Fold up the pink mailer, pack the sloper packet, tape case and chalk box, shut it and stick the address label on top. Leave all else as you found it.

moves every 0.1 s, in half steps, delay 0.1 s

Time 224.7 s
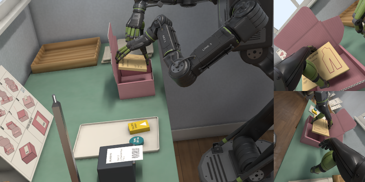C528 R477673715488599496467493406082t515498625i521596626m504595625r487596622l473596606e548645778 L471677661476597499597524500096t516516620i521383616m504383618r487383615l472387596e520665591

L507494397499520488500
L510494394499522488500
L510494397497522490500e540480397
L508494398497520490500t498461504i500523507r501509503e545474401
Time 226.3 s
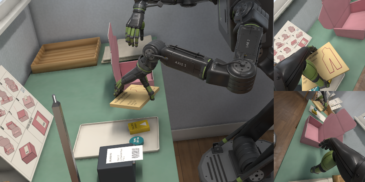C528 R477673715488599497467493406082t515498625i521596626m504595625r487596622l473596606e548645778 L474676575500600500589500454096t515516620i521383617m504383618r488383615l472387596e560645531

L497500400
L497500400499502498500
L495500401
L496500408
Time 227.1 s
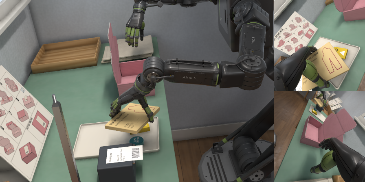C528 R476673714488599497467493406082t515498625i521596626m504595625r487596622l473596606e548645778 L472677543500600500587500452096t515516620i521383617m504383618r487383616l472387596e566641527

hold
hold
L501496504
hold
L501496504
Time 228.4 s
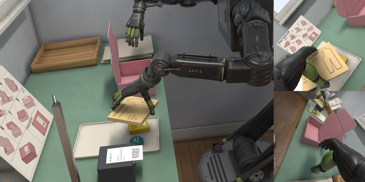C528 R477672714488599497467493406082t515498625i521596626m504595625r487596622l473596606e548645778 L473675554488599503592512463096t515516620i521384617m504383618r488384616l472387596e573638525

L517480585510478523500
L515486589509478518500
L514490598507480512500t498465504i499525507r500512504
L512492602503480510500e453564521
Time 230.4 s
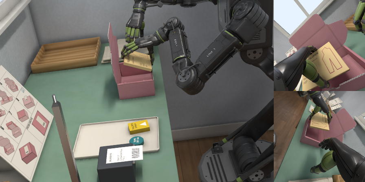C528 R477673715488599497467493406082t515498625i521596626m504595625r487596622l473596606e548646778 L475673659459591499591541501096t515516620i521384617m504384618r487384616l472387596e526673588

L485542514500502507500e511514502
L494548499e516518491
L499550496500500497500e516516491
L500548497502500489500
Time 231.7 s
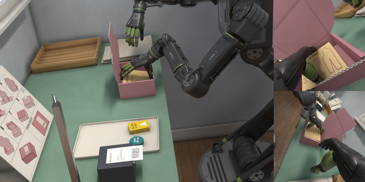C528 R477673715488599497467493406082t515498625i521596626m504595625r487596622l473596606e548645778 L472697662474597500597526501096t515516620i521384617m504384618r488384616l472387596e531679591

hold
L502496496
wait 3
Lt498483504i499513505m501506502r500507503
Lt500501500i500500501m500500501r500500501
Lt500502499i500498499m500498499r500498499l500498498
Lm500499498
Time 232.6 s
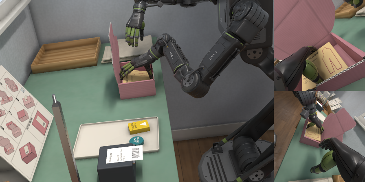C528 R476673715488599497467493406082t515498625i521596626m504595625r487596622l473596606e548645778 L472697662474597500597526501096t516519619i521382617m504383618r488383616l472387596e531679591

Li500500499m500499498
Lr500500499
hold
Lt499498500i500501500m500499499
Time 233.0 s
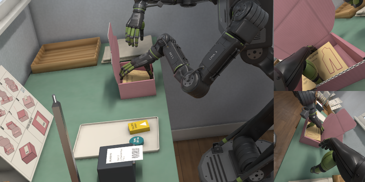C528 R476673715488599496467493406082t515498625i521596626m504595625r487596622l473596606e548645778 L472697662474597500597526501096t516520618i521381615m504382617r488382615l472386594e531679591

Lt501497500
hold
Lt500498501i500499500m500498500l500501501
Lt498492504i500503502m500500501
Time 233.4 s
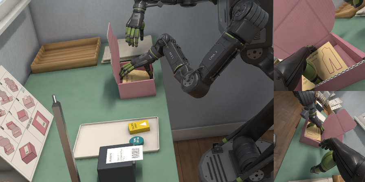C528 R476673715488599497467493406082t515498625i521596626m504595625r487596622l473596606e548645778 L472697662474597500597526501096t516520618i521381615m504382616r488381614l472386594e531679591

Lt498485505i500507503m500503501r500502501
Lt500493503i500504502m500502501r500501501
Lt501501499i500500499m500501500r500501500l500499499
Lt501504498i500497498m500498498r500498498l500497497
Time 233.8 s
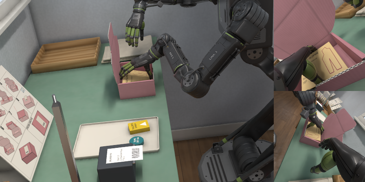C528 R477673715488599497467493406082t515498625i521596626m504595625r487596622l473596606e548645778 L472697662474597500597526501096t515519619i521381615m504381617r487381614l472386595e531679591

Lt499504497i500497497m500497497
Lt499503498
Lr500499499l500499499
Lt501503498i500498499
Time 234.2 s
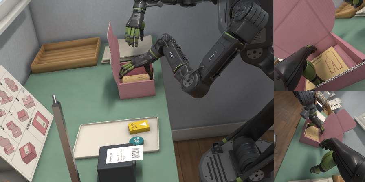C528 R476673715488599497467493406082t515498625i521596626m504595625r487596622l473596606e548645778 L472697662474597500597526501096t515520617i521379613m504381615r487379612l472384592e531679591

Lt501504498i500498499m500496498
Li500497499
Lt501505498m500496498
Lm500496498
Lt501505497
Li500497499m500496499
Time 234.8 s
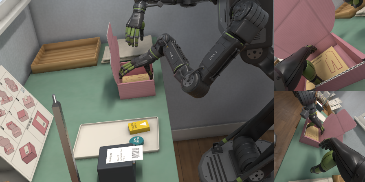C528 R477673715488599497467493406082t515498625i521596626m504595625r487596622l473596606e548645778 L472697662474597500597526501096t516522617i521378613m504379614r487378612l472383592e531679591

Lt501505497
Li500497498m500497499
L503496498t502503500i500504504m500504505r500505505l500504504
L505490496500502503500t501494505i500510508m500510508r500510508l500509507
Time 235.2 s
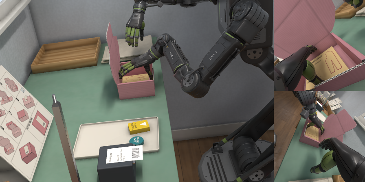C528 R477673715488599497467493406082t515498625i521596626m504595625r487596622l473596606e548645778 L472697662474597500597526501096t514521617i521378613m504377614r487378612l472383592e531679591

L506478495501506504500t500493505i500511508m500511508r500511508l500510508
L502454496501504504500i500515508m500513507r500514506l500510507e484482495
L498432497t500491503i500515505m500513504r500514503l501510507
L496414498499500496500t500487503i500513504m500512503r500513501l501509505
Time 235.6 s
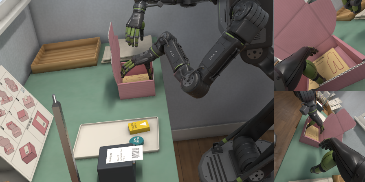C528 R477673715488599497467493406082t515498625i521596626m504595625r487596622l473596606e548646778 L472692662472596501596528499096t515516621i521389622m504389623r487390620l472393600e530677589

L497416490500502490500i500509501m500511501r500511500
L499444453499510488500t500495501i500506500m500506500r500505500l500503502
L503478415496516488500i500505500m500505500r500504500
L504494396497520490500t500501500i500504500m500505500e522488400
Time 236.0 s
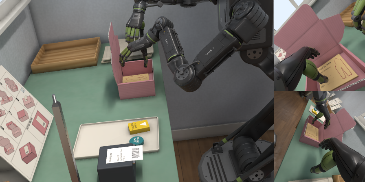C528 R476673715488599496467493406082t515498625i521596626m504595625r487596622l473596606e548646778 L472677658477597501597523495085t515503624i521404625m504403625r488405621l473402605e525671589

L506496395499522488500t500497500i500501500m499500500l500502501e530484397
L506496398499522488500t501479501i500510501m500504500l500503501e536480402
L505494401497520490500t500495500i500501500m500501500
L505494401497520490500t500487501i500507501m500506500
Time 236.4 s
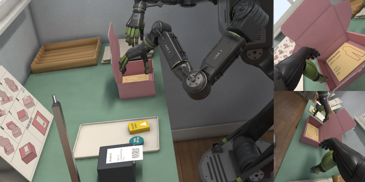C528 R477673715488599497467493406082t515498625i521596626m504595625r487596622l473596606e548646778 L473676636485599502597515480077t515499625i521409626m504406625r488407621l472404607e531668567

L507494400497520490500t499507499i500495499m500501500l500501501
L506494398497520490500m500499500l500502501
L506496398496522488500m500498500l500501501
L506496398496522488500l500499500
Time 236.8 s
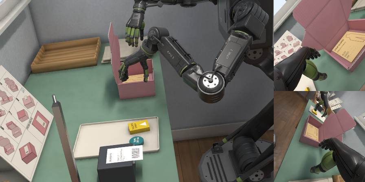C528 R477673715488599496467493406082t515498625i521596626m504595625r487596622l473596606e548646778 L474675615493600501593507465071t515495625i521409625m504409625r488407621l473406608e542662549

L504496399497518490500
L502498400498510494500
L498500401499506498500
L497500400
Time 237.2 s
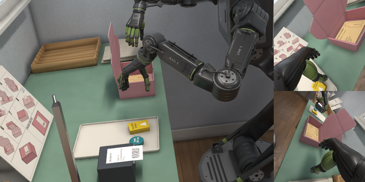C528 R477673715488599497467493406082t515498625i521596626m504595625r487596622l473596606e548646778 L475675593500600500588500453076t514498624i521408625m504408625r488407621l473406607e552655538

L497502400500502500500
L497502400
L497502400499502498500
L497502400
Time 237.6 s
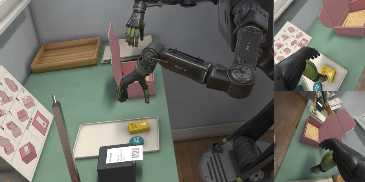C528 R477673715488599497467493406082t515498625i521596626m504595625r487596622l473596606e548646778 L473676572500600500587500451076t514498624i521408625m504408625r488407621l472406607e561650532

L498502401500502500500
L498500401
L498500411498502501500
L500500447
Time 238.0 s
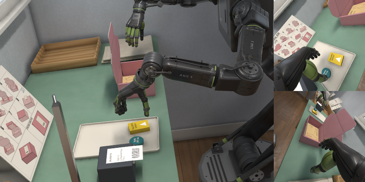C528 R477673715488599497467493406082t515498625i521596626m504595625r487596622l473596606e548646778 L472677550500600501586500450076t514498624i521408625m504408625r488407621l472406607e565647529

L501498484
hold
hold
hold
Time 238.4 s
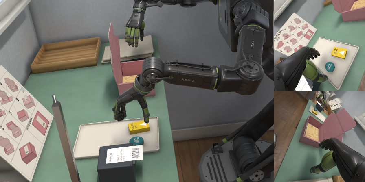C528 R477673714488599497467493406082t515498625i521596626m504595625r487596622l473596606e548646778 L472677543500600500586501449076t514498624i521408625m504408625r488407621l472406607e565646529

hold
L502498503
hold
hold
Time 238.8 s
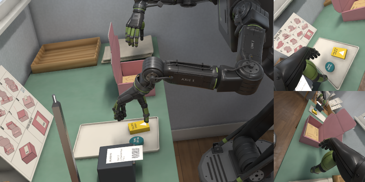C528 R477673714488599497467493406082t515498625i521596626m504595625r487596622l473596606e548646778 L472677544500600500586500449076t514498624i521408625m504408625r488407621l472406607e565646529

L501502502
L501522504
L499546506
L500558507
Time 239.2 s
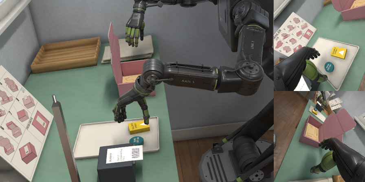C528 R477673715488599497467493406082t515498625i521596626m504595625r487596622l473596606e548646778 L472681544500600500586500449076t514498624i521408625m504408625r488407621l472406607e565647529

L500558507
L501560504
L501562502499500498500
L503556500
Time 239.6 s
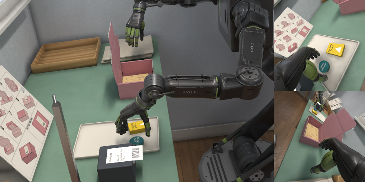C528 R477673715488599497467493406082t515498625i521596626m504595625r487596622l473596606e548646778 L471694545500600500586500449076t514498624i521407625m504408625r488407621l472406607e566651531

L501542502
L502520499
L501504502
hold
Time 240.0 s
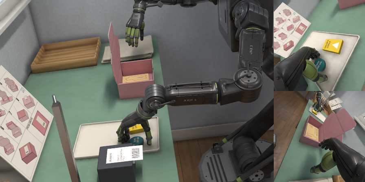C528 R477673715488599497467493406082t515498625i521596626m504595625r487596622l473596606e548646778 L471701545500600500586500449076t514498624i521407625m504408625r488407621l472406607e566655532

hold
L503504500
L503508500
Lm500499501
hold
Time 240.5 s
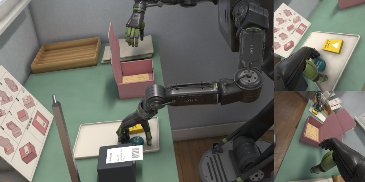C528 R477673715488599497467493406082t515498625i521596626m504595625r487596622l473596606e548646778 L471702545499600500586501449076t514498624i521408625m504409625r488407621l472406607e566655532

hold
L503498500t501488500i500514501m500512501r500512500l500509502
L503492500l500510502
L503492500t500489500i500512500m500512500r500512500l500513501
Lt500490500i500511500m500513500r500512500l500512500
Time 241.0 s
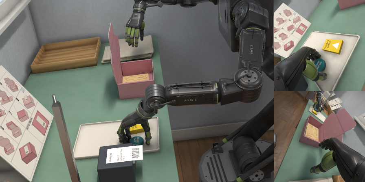C528 R476673715488599497467493406082t515498625i521596626m504595625r487596622l473596606e548646778 L471701545500600500586500449058t515490624i521418626m504416626r488416621l473413609e566655532

Lt500490500i500513500m500513500r500512500l500512500
L501494502t500499500i500509500m500503500
L501486502t501484497i500505498m500502498r500502500l500502500
L501472502t502464491i499512496m500506497
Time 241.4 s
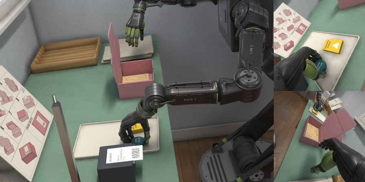C528 R477672715488599497467493406082t515498625i521596626m504595625r487596622l473596606e548646778 L471701545500600500586500449046t515487625i521428626m504425627r488430621l473427609e566654532

L501442502t504452483i499519493m500511496
L501418502t504457485i499522494m501514496r500505499
L501402502t504457483i499528491m501520494r501508498l500504500
L501404502i499528492
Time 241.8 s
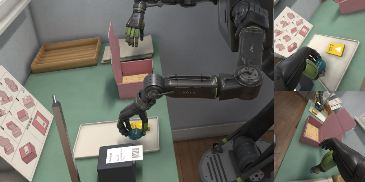C528 R476673714488599497467493406082t515498625i521596626m504595625r487596622l473596606e548646778 L471690545500600500586500449042t516481624i521425625m503422626r487428622l473427609e565651531

L502436499t502464488i499524494m501518495
L503476500t500469490i499520495m501515496r500504499
hold
L501498502t500467490i499518495
